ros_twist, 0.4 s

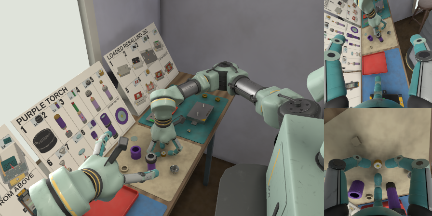R 436 -296 13, 0 0 -100, -41 91 0, 33, tips 0 -25 132, 21 12 131, -21 12 131. L 450 22 282, -3 -80 -60, -100 0 5, 142, tips 0 82 147, 71 -41 147, -71 -41 147. Camera 233 420 794, 22 -76 -61, -96 -27 -1

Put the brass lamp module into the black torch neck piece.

right_twist: {linear: {x: 0.001, y: 0.000, z: -0.003}, angular: {x: 0.00, y: 0.00, z: 0.00}}
right_gripper: {position: 0.025}
right_thumb: {thumb_x: 0.000, thumb_y: 0.002, thumb_z: 0.000}
right_index: {index_x: -0.005, index_y: -0.002, index_z: -0.002}
right_middle: {middle_x: 0.004, middle_y: -0.003, middle_z: -0.001}
left_twist: {linear: {x: 0.000, y: 0.000, z: 0.000}, angular: {x: 0.00, y: 0.00, z: 0.00}}
left_gripper: {position: 0.142}
left_thumb: {thumb_x: 0.000, thumb_y: 0.000, thumb_z: 0.000}
left_index: {index_x: 0.000, index_y: 0.000, index_z: 0.000}
left_middle: {middle_x: 0.000, middle_y: 0.000, middle_z: 0.000}
